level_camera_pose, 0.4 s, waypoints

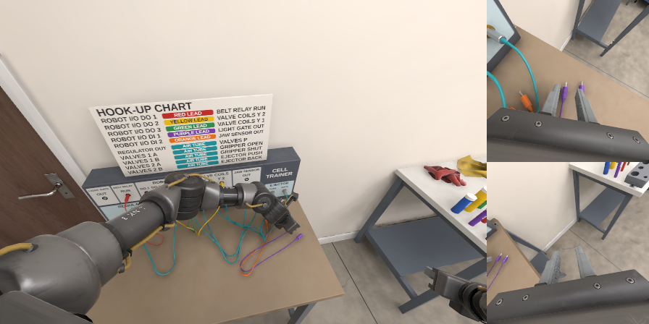R 506 551 199, 29 73 62, 91 0 -42, 30. L 201 712 455, 49 83 27, 48 0 -88, 30. Base. Head 16 40. Camera 1626, 0 64 77, 100 0 0
R626638300529573562591500458030 L550678364549583527548500412030 B500500500 E500500

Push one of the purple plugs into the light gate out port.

L549690363548583529550500414030 E499500
